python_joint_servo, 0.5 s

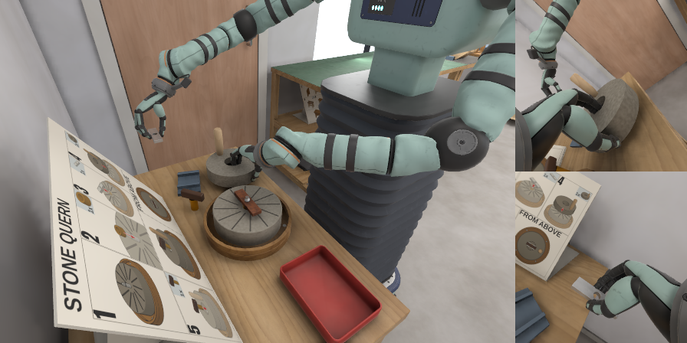R joints 41 49 -47 72 70 -40 42, 593 -276 923, 6 32 -95, 100 -1 6, 17, tips 14 22 104, 18 52 105, 4 52 105. L joints 32 12 -53 73 74 -40 -30, 407 -98 843, 8 -29 -95, -25 92 -30, 49, tips 13 -9 105, 17 -69 106, 4 -71 105. Torso joints 372. Base. Camera 681 425 1262, -42 -70 -58, -86 51 1
right.servo_j([0.709, 0.847, -0.813, 1.250, 1.228, -0.704, 0.735])
right.gripper.move(0.017)
right.move_thumb(0.014, 0.022, 0.104)
right.move_index(0.018, 0.052, 0.105)
right.move_middle(0.004, 0.052, 0.105)
left.servo_j([0.566, 0.207, -0.932, 1.277, 1.298, -0.690, -0.527])
left.gripper.move(0.049)
left.move_thumb(0.013, -0.009, 0.105)
left.move_index(0.017, -0.069, 0.106)
left.move_middle(0.004, -0.071, 0.105)
torso.move(0.372)
base.move(0.000, 0.000, 0.000)

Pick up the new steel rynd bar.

right.servo_j([0.708, 0.849, -0.813, 1.253, 1.228, -0.704, 0.736])
right.gripper.move(0.002)
right.move_thumb(0.014, 0.037, 0.100)
right.move_index(0.018, 0.043, 0.102)
right.move_middle(0.004, 0.046, 0.103)
left.servo_j([0.552, 0.191, -0.932, 1.217, 1.360, -0.638, -0.651])
left.gripper.move(0.034)
left.move_thumb(0.014, -0.045, 0.095)
left.move_index(0.018, -0.049, 0.101)
left.move_middle(0.002, -0.059, 0.102)
